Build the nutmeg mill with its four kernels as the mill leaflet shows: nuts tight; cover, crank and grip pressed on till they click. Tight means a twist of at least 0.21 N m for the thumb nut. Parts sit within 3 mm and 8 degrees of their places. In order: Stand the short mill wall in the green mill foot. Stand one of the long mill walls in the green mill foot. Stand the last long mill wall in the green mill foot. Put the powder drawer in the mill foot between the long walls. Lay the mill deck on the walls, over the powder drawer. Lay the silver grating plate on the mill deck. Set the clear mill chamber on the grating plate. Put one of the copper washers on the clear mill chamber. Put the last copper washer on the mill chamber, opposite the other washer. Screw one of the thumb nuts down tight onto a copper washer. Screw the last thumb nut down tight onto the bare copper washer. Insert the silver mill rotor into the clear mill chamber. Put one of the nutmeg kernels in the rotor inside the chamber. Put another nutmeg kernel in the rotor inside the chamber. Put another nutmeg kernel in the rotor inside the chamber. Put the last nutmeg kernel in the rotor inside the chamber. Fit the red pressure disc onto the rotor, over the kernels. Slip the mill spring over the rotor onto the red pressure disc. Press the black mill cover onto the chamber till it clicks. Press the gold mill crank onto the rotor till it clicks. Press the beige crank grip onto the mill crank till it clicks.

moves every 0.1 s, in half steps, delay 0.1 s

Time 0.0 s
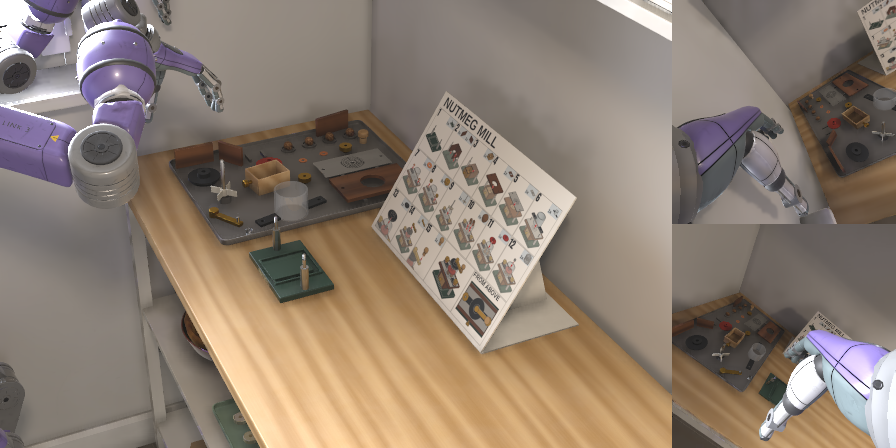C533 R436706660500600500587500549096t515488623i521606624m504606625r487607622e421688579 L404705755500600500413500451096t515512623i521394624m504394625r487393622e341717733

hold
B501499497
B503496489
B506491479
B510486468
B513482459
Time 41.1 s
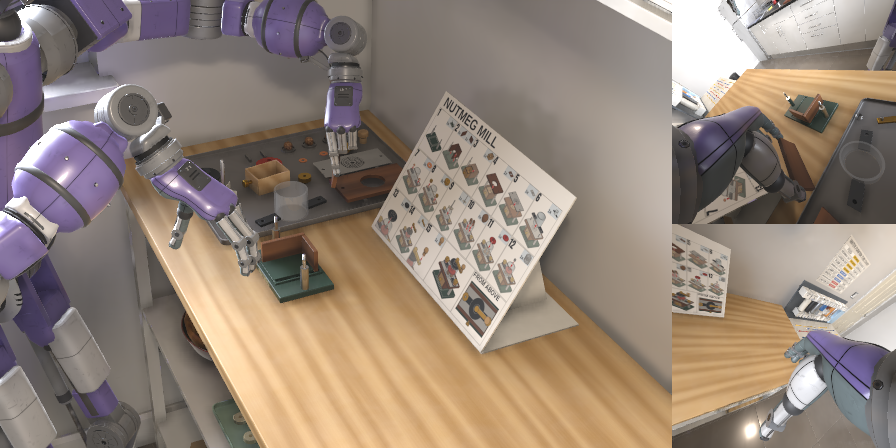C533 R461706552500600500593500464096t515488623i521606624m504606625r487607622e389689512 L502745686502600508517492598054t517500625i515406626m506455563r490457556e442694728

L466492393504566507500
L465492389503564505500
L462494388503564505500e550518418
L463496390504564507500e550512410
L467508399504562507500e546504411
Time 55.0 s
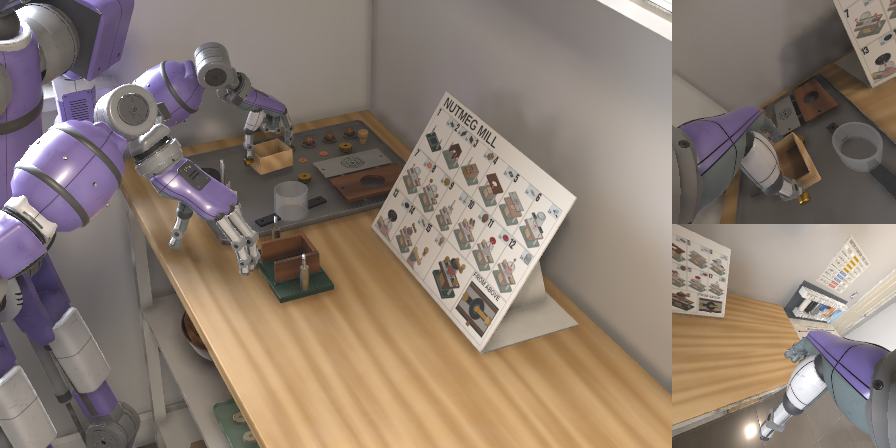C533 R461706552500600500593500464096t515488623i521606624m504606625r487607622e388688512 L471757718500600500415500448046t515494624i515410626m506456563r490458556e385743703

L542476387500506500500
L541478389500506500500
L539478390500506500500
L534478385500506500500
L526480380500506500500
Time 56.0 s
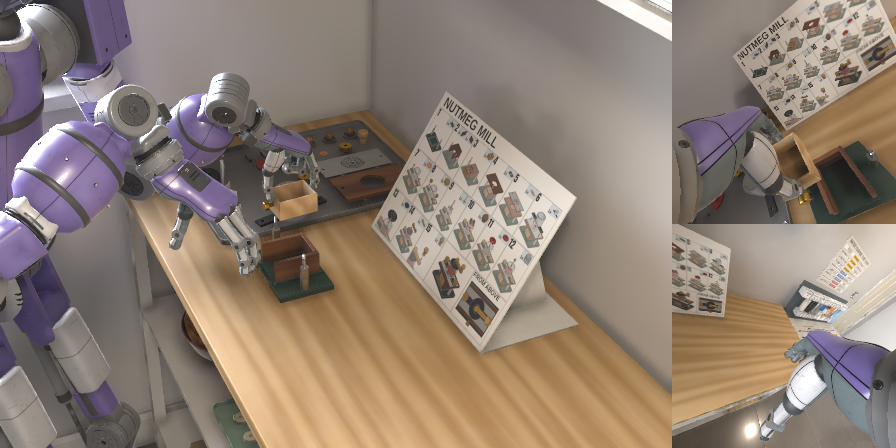C533 R461706552500600500593500464096t515488623i521606624m504606625r487607622e389689512 L479747657500600501410501457046t515494624i515410626m506456563r490458556e409748678

L412524427e424514459
L422546443498504500500
L441564459
L468566477500502502500
L485554491
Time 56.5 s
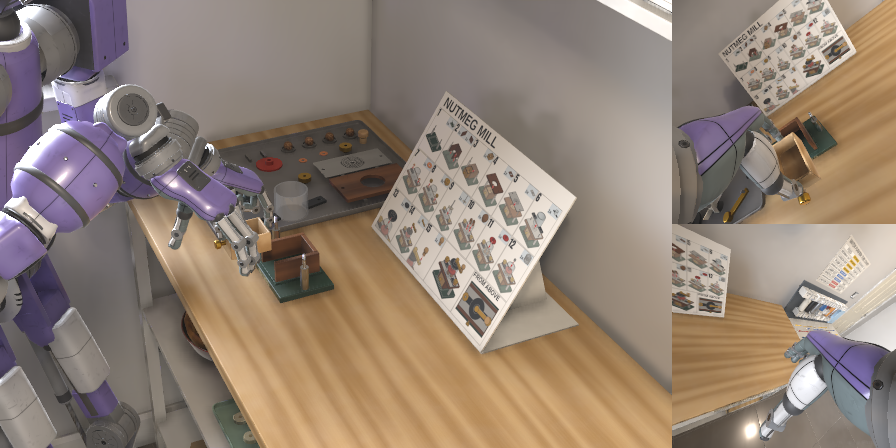C533 R461706552500600500593500464096t515488623i521606624m504606625r487607622e388689512 L460759640500600501408501460046t515494624i515410626m506456563r490458556e390750674

L498530499
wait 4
Lt500482499m500499499r500499500
hold
hold
L510500498502486501500
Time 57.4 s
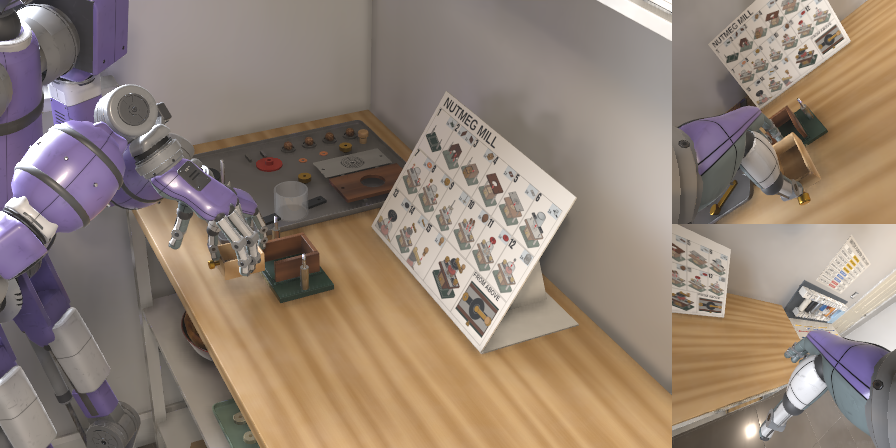C533 R461706552500600500593500464096t515488623i521606624m504606625r487607622e388688512 L459764640500600501408500460047t515494624i515410626m506455562r490457556e387750676

L519498495504476501500
L522498497502482501500
L517500502
L513500501500498500500
L510498500
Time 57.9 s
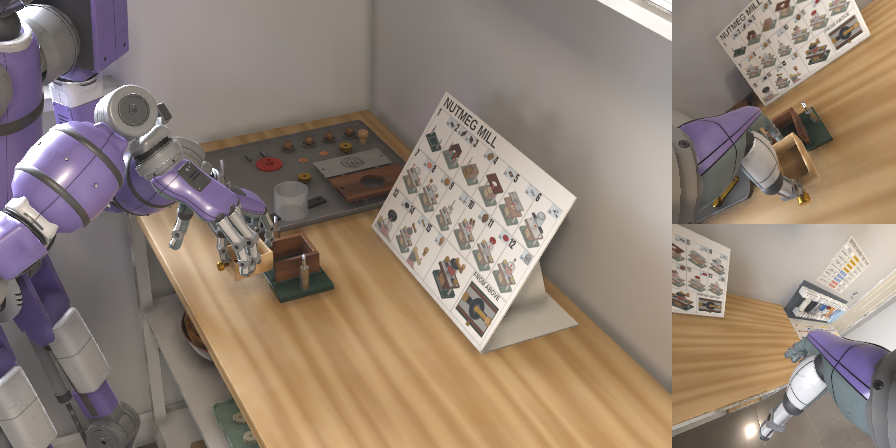C533 R461706552500600500593500464096t515488623i521606624m504606625r487607622e388688512 L464764640499600503414500450047t515494624i515410626m506455562r490457556e392750669

L508500500
L511502503500502500500
L518504514500512500500
L522508521500520500500
L523514519500518498500
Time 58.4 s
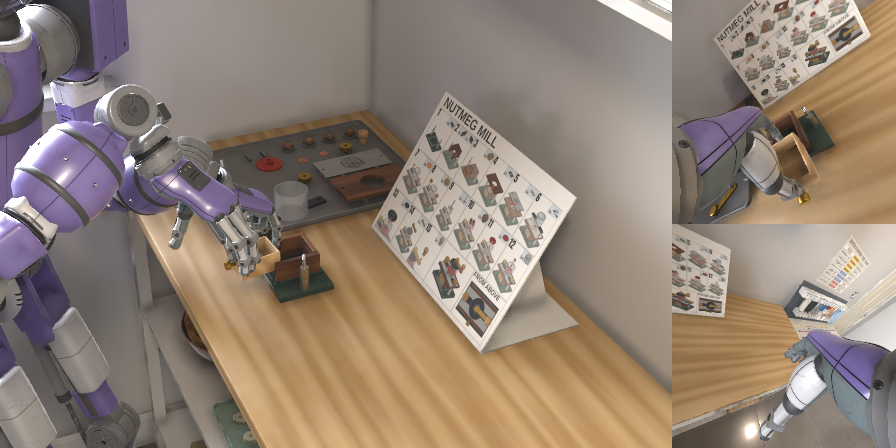C533 R461706552500600500593500464096t515488623i521606624m504606625r487607622e388688512 L467764642499600503411500455047t515494624i515410626m506455562r490457556e394750673

L524518515500512498500e510498531
L521518511e515498527
L516514508e518498524
L521510509e527496526
L528504512e536492528
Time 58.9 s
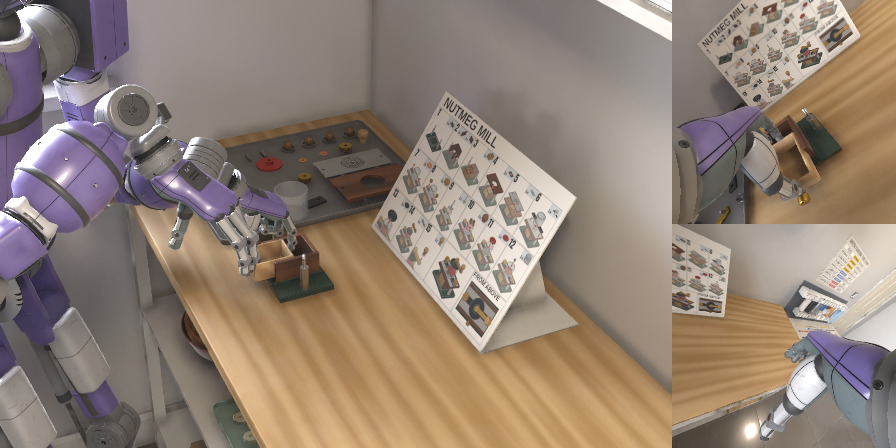C533 R461706552500600500593500464096t515488623i521606624m504606625r487607622e389689512 L473769645500600503408501461047t515494624i515410626m506455562r490457556e398750680

L521500509e528494520
Le510498508
L500500500
hold
Lt500486500i501514500
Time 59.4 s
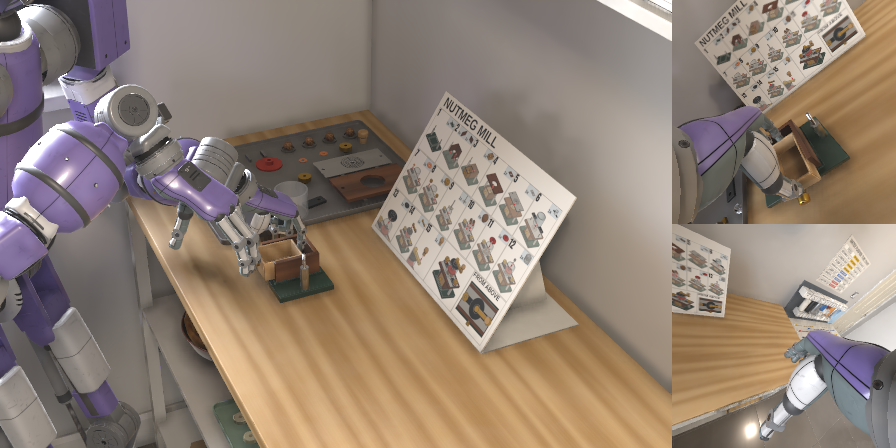C533 R461706552500600500593500464096t515488623i521606624m504606625r487607622e389689512 L476769646500600503408501461047t515494624i515410626m506455562r490457556e402749683

Lt500495500i500505500
Lt500501500i500499500
Lt500501500i500499500
Lt500502500i500498500
Lt500502500i500498500
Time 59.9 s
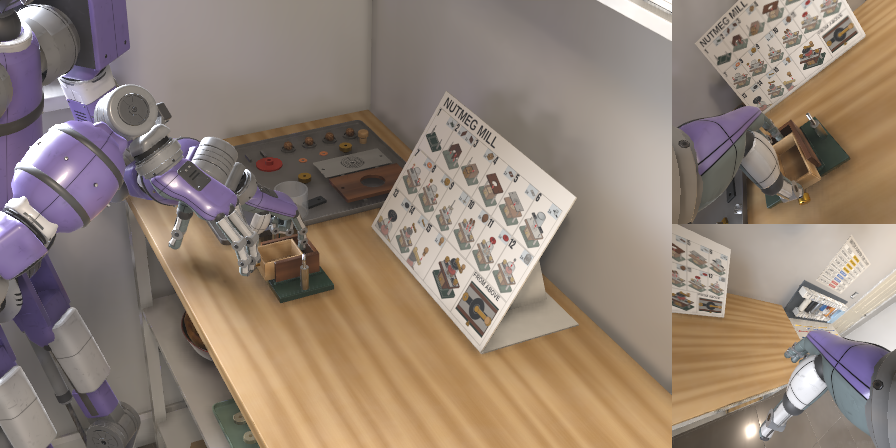C533 R461706552500600500593500464096t515488623i521606624m504606625r487607622e389689512 L476769646500600503408501461050t515496624i515408626m506455562r490457556e402749683

Lt500502500i500498500
Lt500504500m500501502r500501502
Lt500504500m500502507r500501505
Lm500501508r500503506
Lm500501507r500502506
Lm500500505r500501505
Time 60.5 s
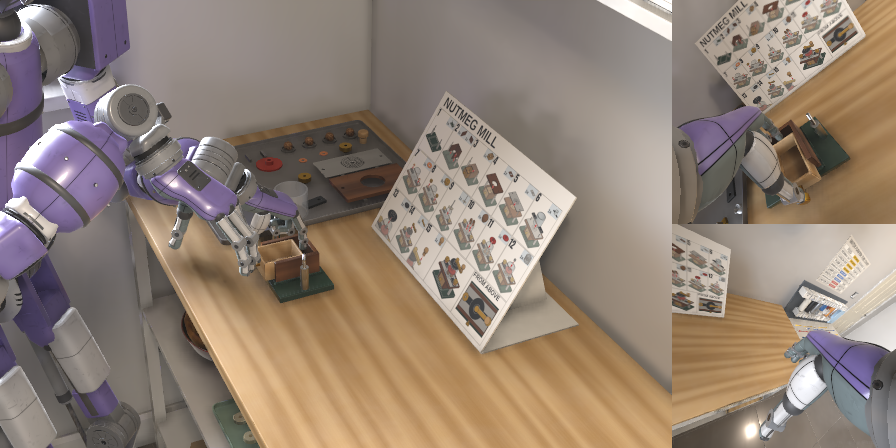C533 R461706552500600500593500464096t515488623i521606624m504606625r487607622e389689512 L476769646500600503408501461056t515501624i515405626m506457570r490459562e402749683

hold
hold
L497496503504500493500m500500501
L491492506508502484500
L488490509509502479500
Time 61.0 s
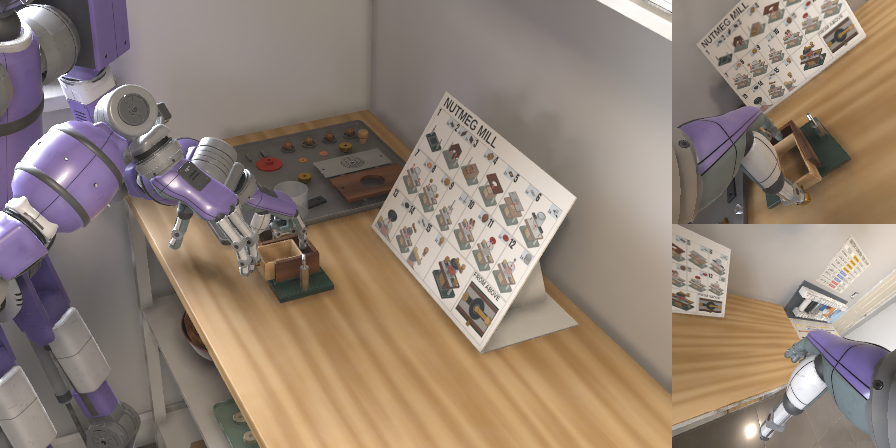C533 R461706552500600500593500464096t515488623i521606624m504606625r487607622e389689512 L476768647504600505408505461056t515502624i515405626m506457574r490460566e400749685

L488490509509500477500
L492492508507500480500
L494494508506500484500
L497498503504500491500
L498500500
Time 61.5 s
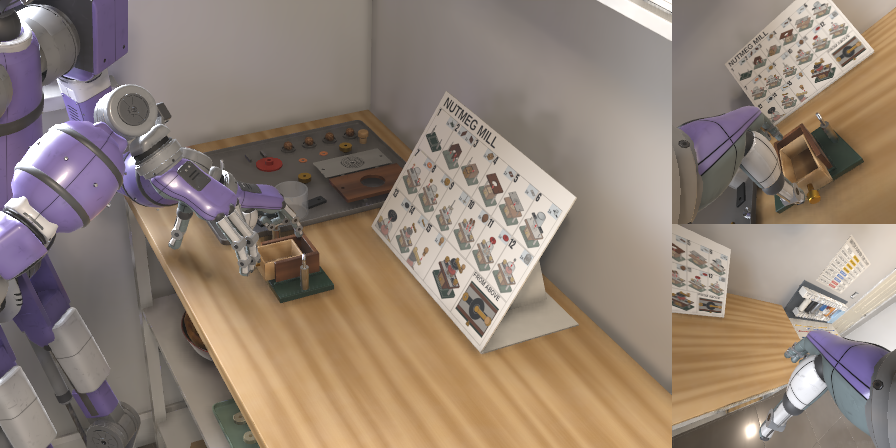C533 R461706552500600500593500464096t515488623i521606624m504606625r487607622e389689512 L474766649521597512410524463056t515502624i515405626m506457574r490460566e394748689

hold
hold
L507502502
L516502506
L518502508500500498500
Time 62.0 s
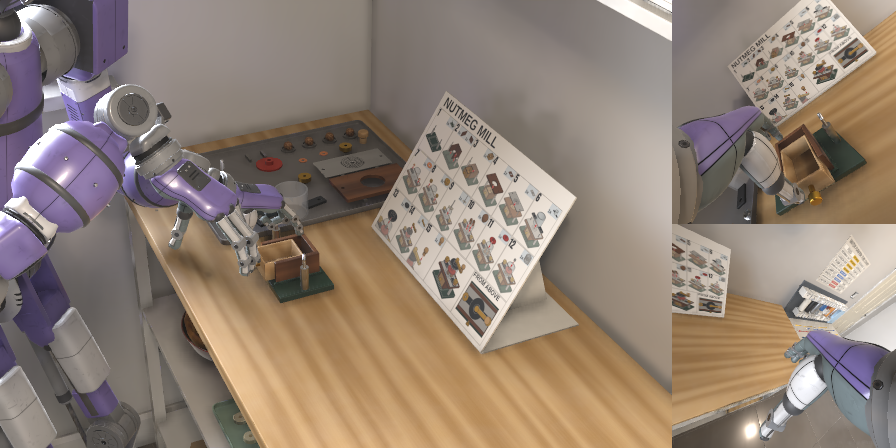C533 R461706552500600500593500464096t515488623i521606624m504606625r487607622e389689512 L476766650521597512410524463056t515502624i515405626m506457574r490460566e395748689

L518504508
L518504508
L518502508
hold
hold
